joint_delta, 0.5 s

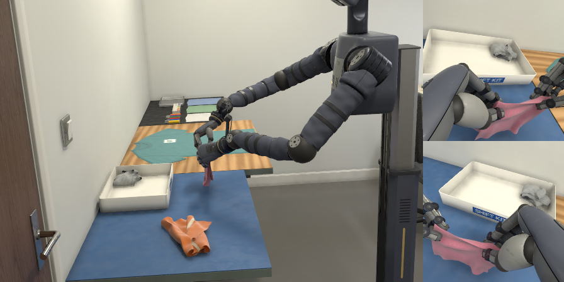R joints 53 50 -71 81 80 -32 28, 622 -215 150, -4 50 -87, 100 8 0, 0, tips 17 36 125, 22 52 126, 3 50 126, -13 47 122, -28 49 109. L joints 41 11 -62 75 22 -30 87, 613 -118 152, 7 -78 -62, -100 -9 0, 0, tips 15 -35 126, 20 -51 126, 4 -50 127, -12 -47 121, -27 -49 109. Torso joints 821. Base. Camera 556 1844 748, 2 -97 -26, -100 0 -6

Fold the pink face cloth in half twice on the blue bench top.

R440592505658358527670500t501519493i498488495m501494497r500500500l500501500 L437535502632430434533499t502477492i499513495m501507496r500499500l500499500 B500500500
